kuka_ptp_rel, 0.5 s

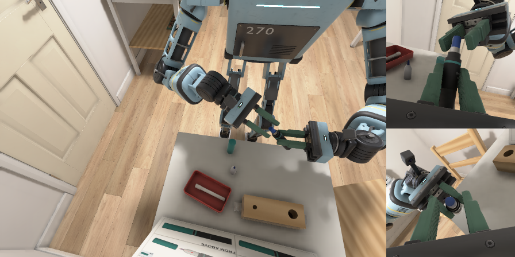R joints 50 28 -35 125 -122 47 12, 471 -6 144, 41 87 -26, 77 -49 -42, 32. L joints 53 31 -35 99 -61 56 -75, 475 37 109, -1 -100 -3, -100 1 -1, 22. Torso joints 398. Base. Camera 788 -142 614, -51 -15 -85, -18 98 -6

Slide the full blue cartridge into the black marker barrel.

R: PTP_REL {A1 10.21, A2 4.42, A3 -0.61, A4 -0.17, A5 8.19, A6 11.56, A7 -0.98}
R: GRIP(40.4)
L: GRIP(0.0)
